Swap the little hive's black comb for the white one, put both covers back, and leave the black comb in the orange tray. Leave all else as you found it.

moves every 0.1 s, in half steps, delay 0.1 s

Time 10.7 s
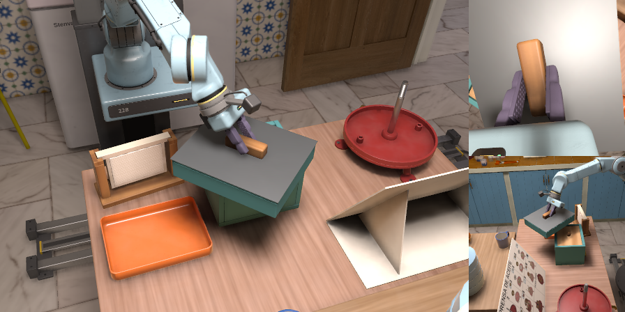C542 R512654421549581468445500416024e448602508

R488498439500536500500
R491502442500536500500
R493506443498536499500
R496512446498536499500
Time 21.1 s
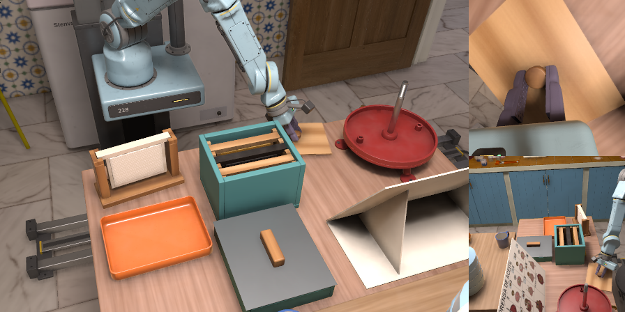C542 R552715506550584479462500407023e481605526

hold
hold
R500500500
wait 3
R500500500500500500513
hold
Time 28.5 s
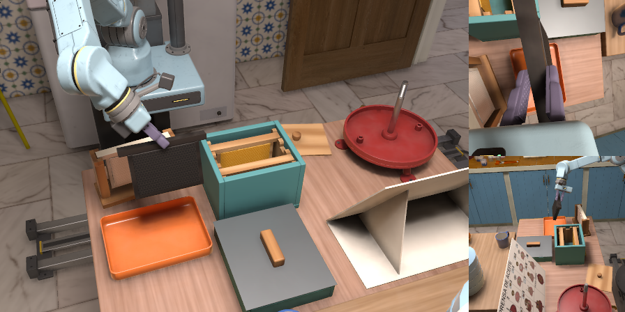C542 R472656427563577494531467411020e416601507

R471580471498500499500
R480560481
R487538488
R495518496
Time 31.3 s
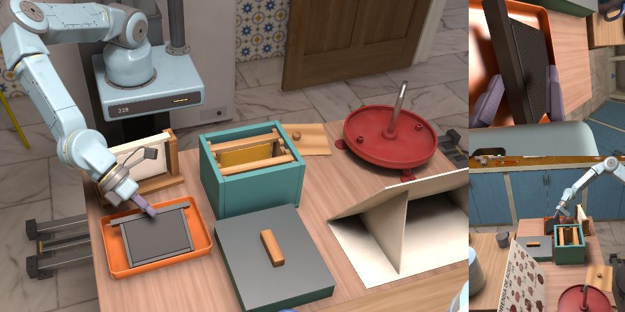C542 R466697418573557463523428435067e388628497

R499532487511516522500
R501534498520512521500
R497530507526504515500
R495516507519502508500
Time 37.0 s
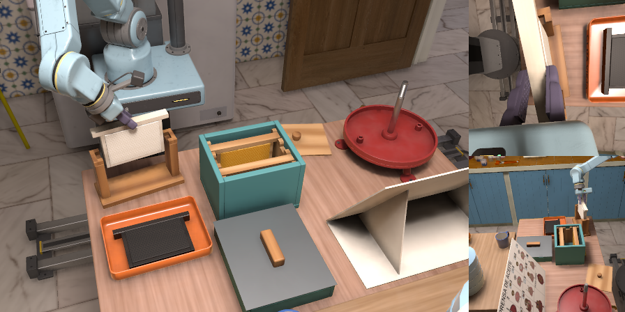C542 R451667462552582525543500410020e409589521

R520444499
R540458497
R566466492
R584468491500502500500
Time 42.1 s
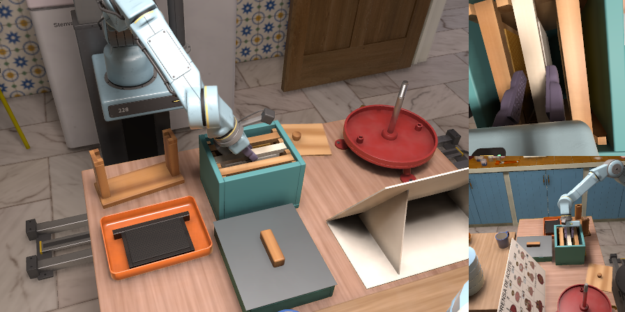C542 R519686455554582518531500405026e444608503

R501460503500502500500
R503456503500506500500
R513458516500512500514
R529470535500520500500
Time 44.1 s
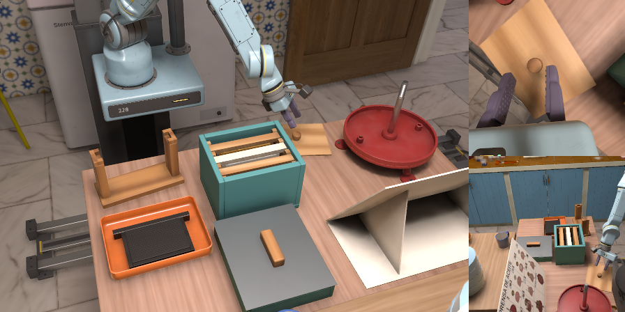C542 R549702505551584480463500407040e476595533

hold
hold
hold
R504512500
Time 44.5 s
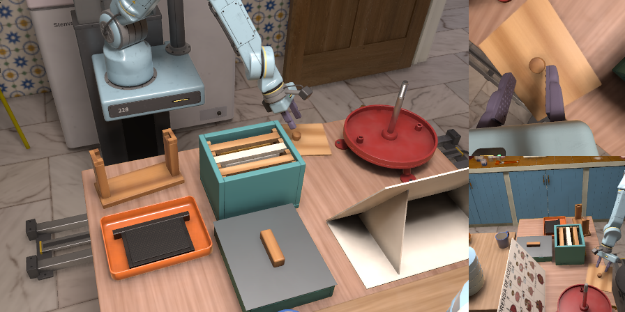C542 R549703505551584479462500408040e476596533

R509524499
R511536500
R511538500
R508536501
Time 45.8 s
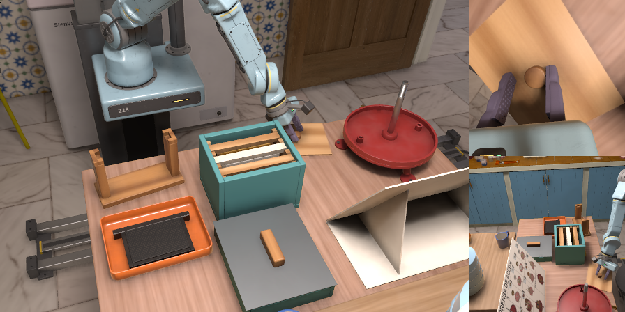C542 R552716506550584479462500408038e481605526

hold
hold
hold
hold
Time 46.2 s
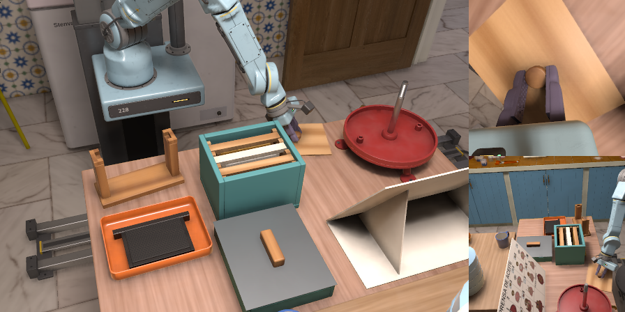C542 R552716506551584479462500408023e481605526

R500500500500500500490
hold
hold
hold
hold
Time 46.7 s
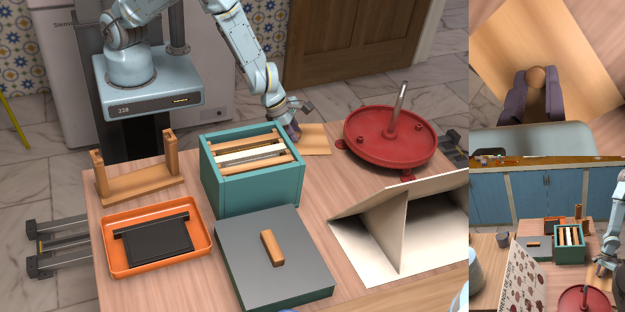C542 R552716506551584479462500408023e481605526

R500484500
R499464502
R494446504
R490434504
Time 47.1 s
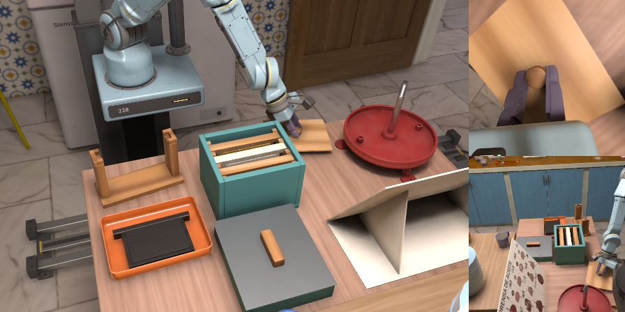C542 R552710507551584479462500407023e480602529

R481418505
R472406504
R464404498
R461406490499498502500
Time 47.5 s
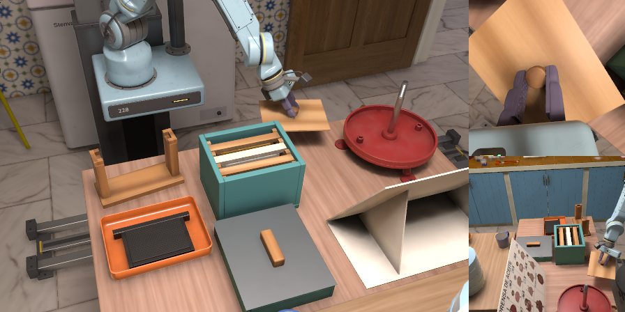C542 R546690507551584479462500407023e471587544

R457412472
R453422455500498500500
R454442434502498501500
R455460419502498501500e463496470
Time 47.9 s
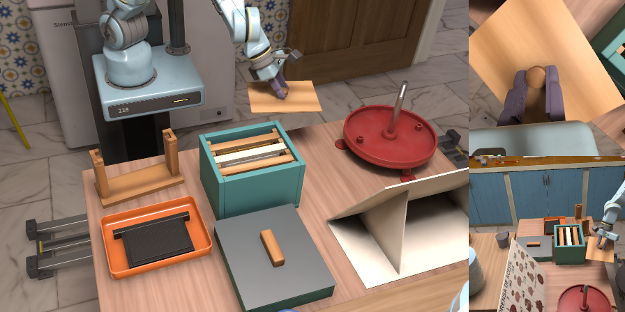C542 R536673498551584480464500407023e461580550

R458474412500496500500
R457482405498494499500
R459490404500492500500
R461498404500490500500
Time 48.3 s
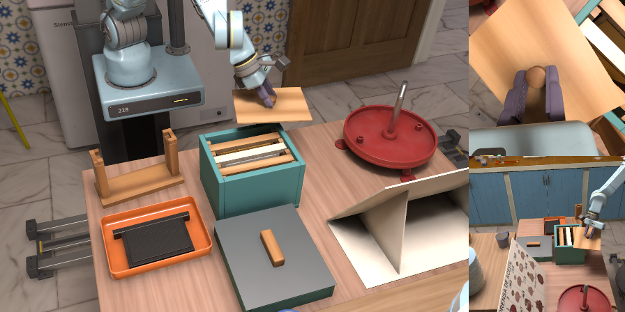C542 R527668478551584483468500405023e456582539

R462508407500486500500
R463516410500482500500
R469524423500480500500
R475530440498482499500
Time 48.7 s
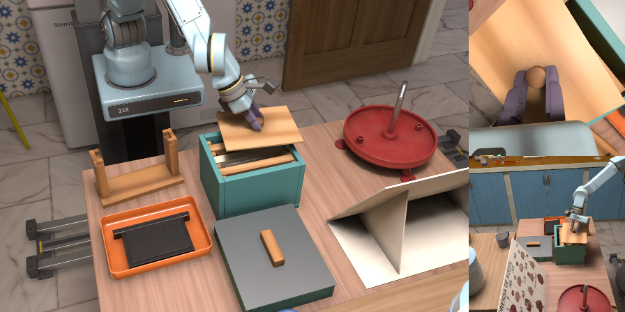C542 R520672459553584489480500402023e453590524

R488530467498488499500
R495526487500492500500
R499516497
hold
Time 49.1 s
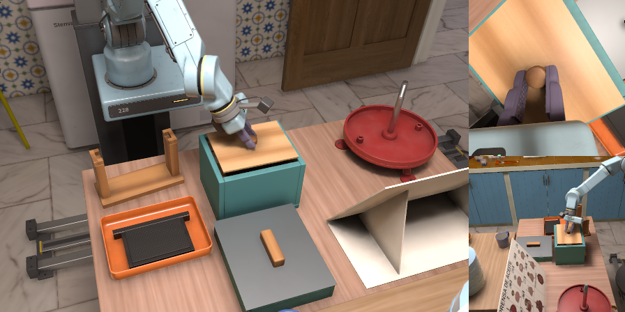C542 R518677454554584493487500401023e452594518

hold
hold
R499502502499500502500
R499506502498498506500
R501508503
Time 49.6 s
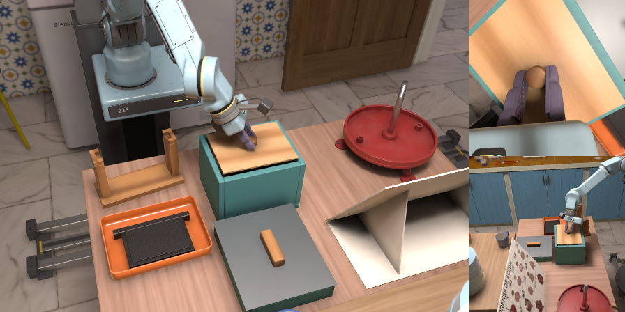C542 R518677454553584493487499401023e452594518

R502508501
R500508500
R502510501
R502508501501500498500
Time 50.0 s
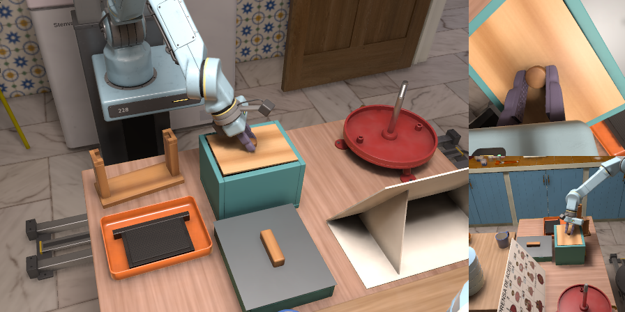C542 R518679454552585492488498401023e453595518

R502508501502500496500
R502510501
R500508500502498496500
hold
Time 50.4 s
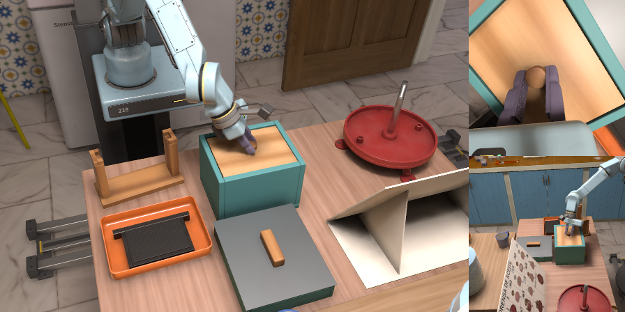C542 R518681454553584493487500401023e452596516

R502502501500500500500
R502502501
hold
R500504500500500500519
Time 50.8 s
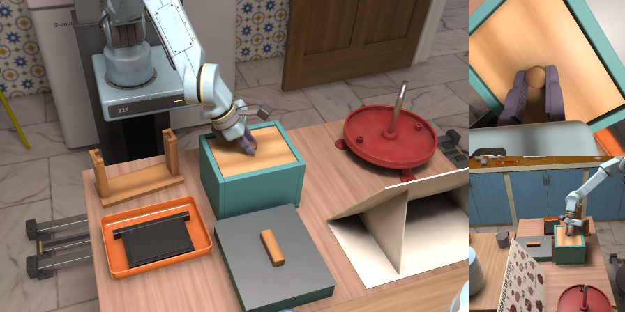C542 R518681454554584493487500401023e452596516

hold
hold
hold
R500498500
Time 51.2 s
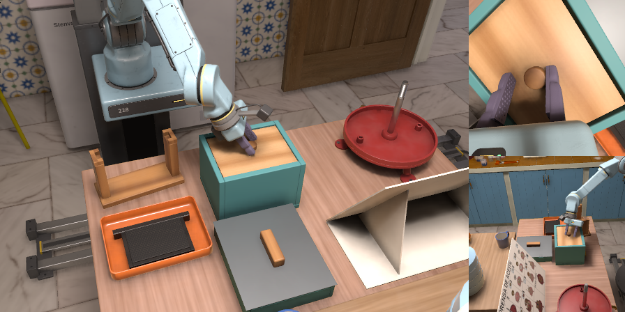C542 R518681455554584493487500401042e452596516

R501482498
R500466496
R499464491500510500500
R501472487500520500500
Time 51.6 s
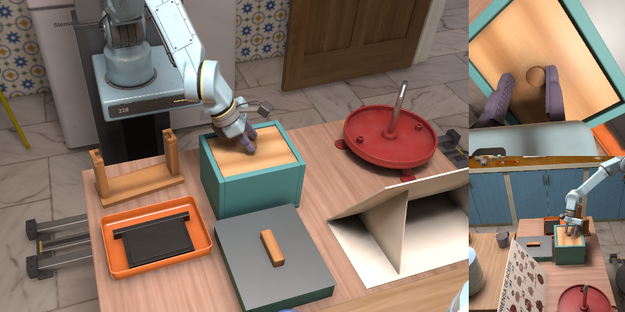C542 R518678454554584493487500401042e452595517

R505478478498528499500
R505480467498532499500
R505486457499534497500
R505492450499534497500
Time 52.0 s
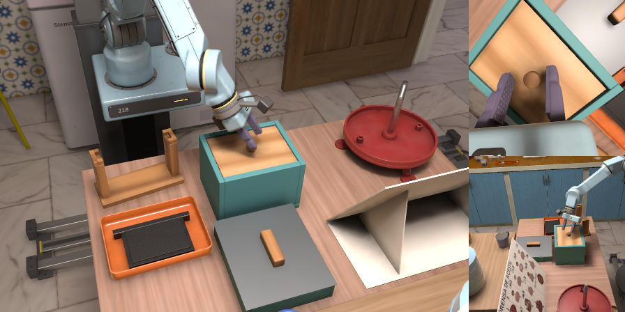C542 R519672448552583481466500406042e456593521

R506498444498534499500
R507502440498534499500
R508508438498534499500
R506514438498536499500
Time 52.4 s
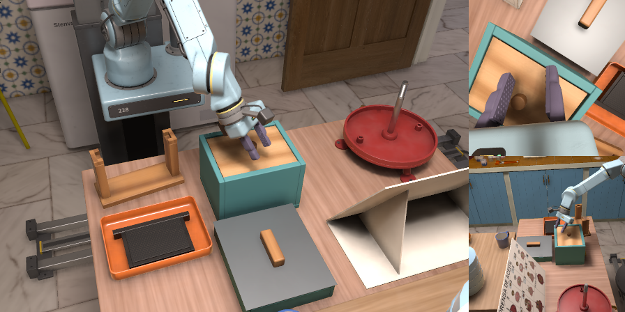C542 R520672438547583469446499416042e462597520

R504522441498536499500
R504528443498534499500
R504532443499534497500
R503536445499534497500
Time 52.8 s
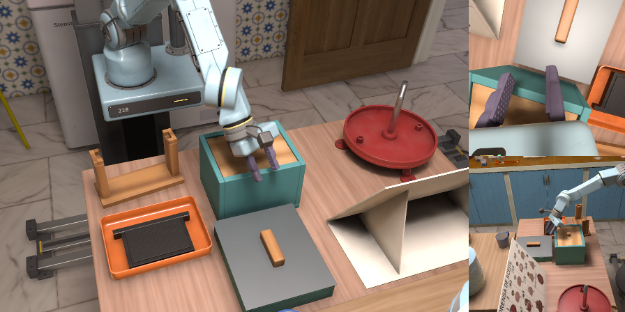C542 R521676425537582457425499433042e472606517

R500542448498534499500
R499546450498534499500
R498544456498532499500
R498540462498528499500
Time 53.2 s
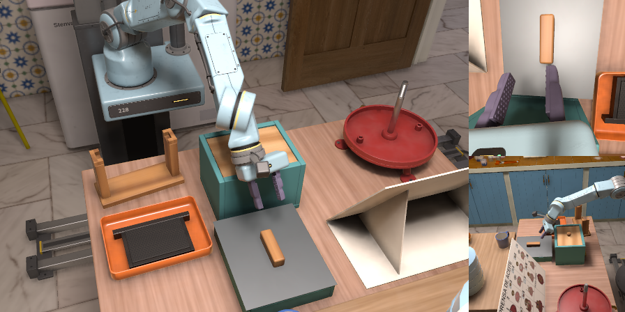C542 R522684413526582448411500455042e482620513

R501530472498520499500
R499520482498512499500
R499510491500506500500
R501502498
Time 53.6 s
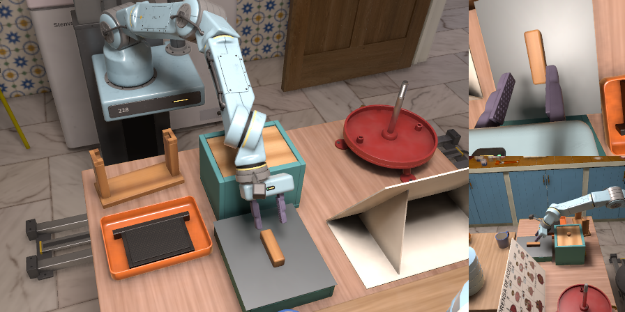C542 R522691407518581444405500470042e487631510

hold
hold
R503512493
R507524483
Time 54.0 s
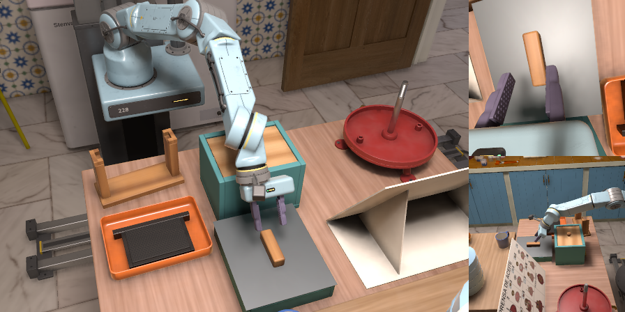C542 R522691407518581444405500470042e487631510

R509536478
R511538479
R510540487
R507536494
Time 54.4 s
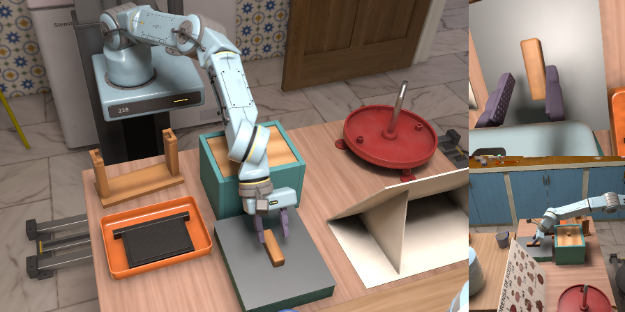C542 R524698403517581444405500470042e487640505

R504524500
R504516500
R504510500
R502502501
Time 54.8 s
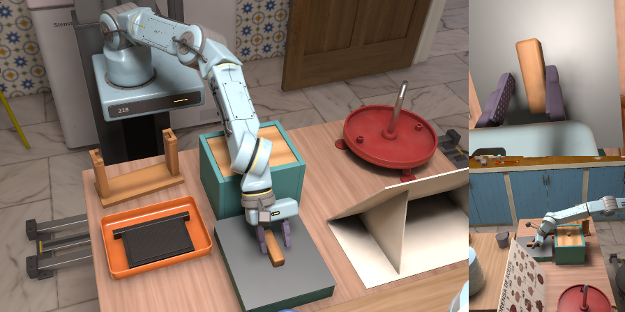C542 R526704402518581444405500470042e487645504

hold
R500498500498500499460
R500500500500500500460
R500500500500500500460
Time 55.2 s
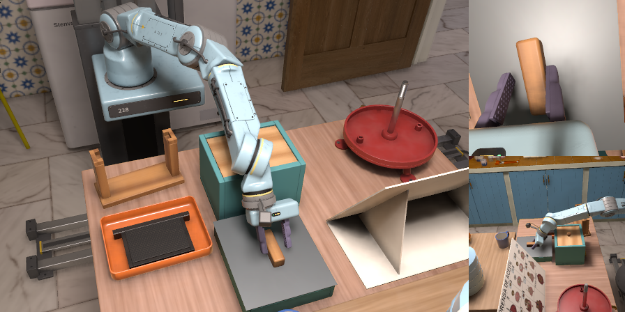C542 R526704402518581444405500470041e487645504

hold
hold
hold
hold
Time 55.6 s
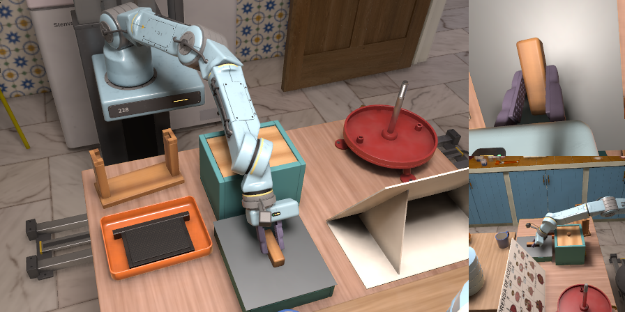C542 R526704402518581444405500470025e487645504

hold
R500482500
R500464500
R500444500
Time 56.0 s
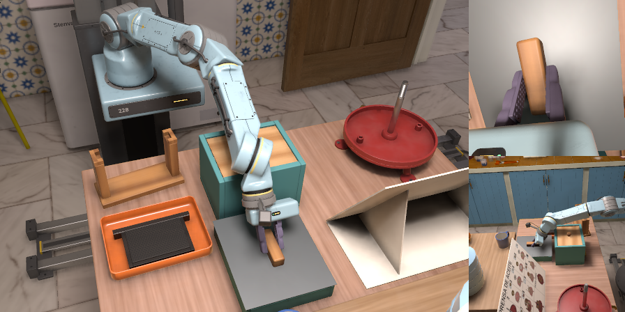C542 R526701402517581444405500470024e487643505

R494436498500498500500
R483422489
R470412483498496499500
R464402481498492499500
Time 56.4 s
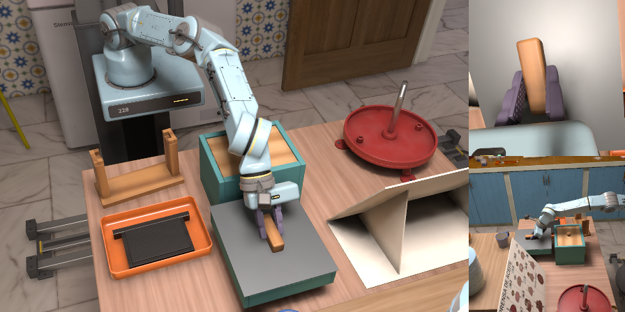C542 R522685400518581444405500468024e483637504

R462398487500488500500
R465396496500482500500
R468400509501476498500
R481416527499470497500
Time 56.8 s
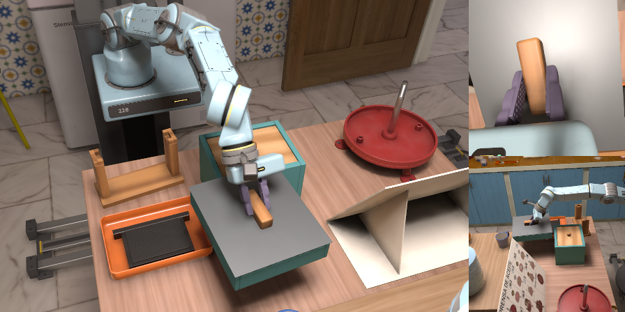C542 R516667399524581447409500458024e476630502

R490436539498466499500
R501456550500464500500
R504470554502464501500
R507482557500464500500
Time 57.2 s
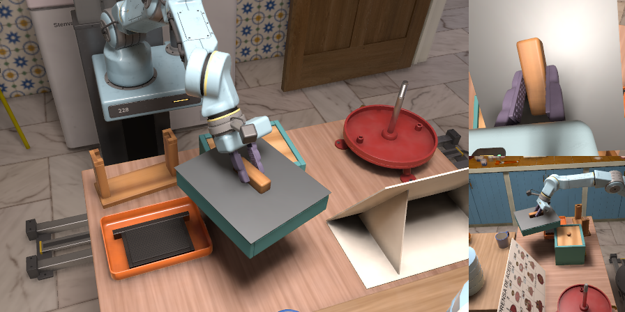C542 R514654409539581456426500433024e468613508

R508490559500464500500
R509496562501464498500
R507498561501464498500
R509502562502462501500
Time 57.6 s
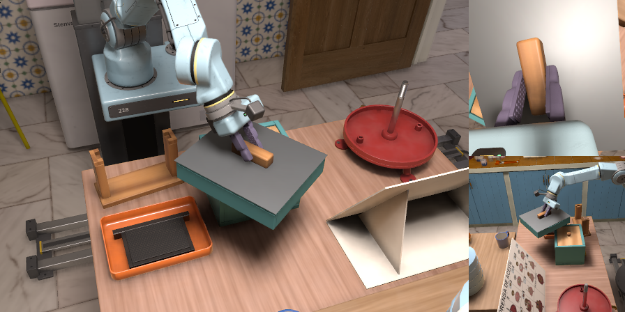C542 R515653420549581466444500417024e464605513

R509506562502462501500
R509510562500464500500
R509510562500464500500
R508510559502464501500
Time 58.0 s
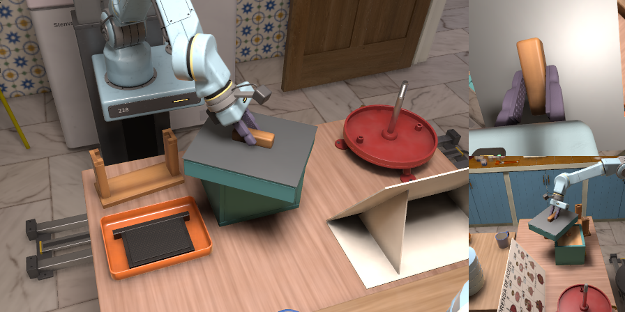C542 R517655433556581481469499405024e459598517

R506512559502464501500
R506512559501464498500
R507514557501464498500
R504514549502464501500
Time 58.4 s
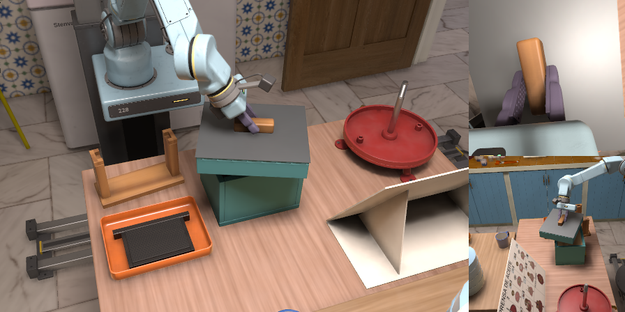C542 R519658448559581500500499400024e455595519

R504514543502464501500
R503516529502468501500
R501518518500472500500
R501520509500480500500
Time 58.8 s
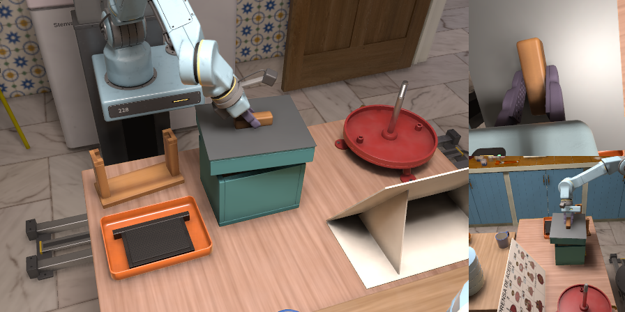C542 R520662455557581515525500403024e454596517

R498520504500490500500
hold
hold
hold
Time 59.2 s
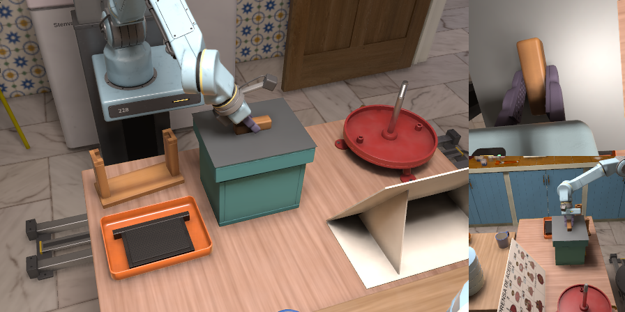C542 R520665455556581517530499404024e454598515

R500498500
hold
R500502500
R498508499
R497510501502498501500
R497510501
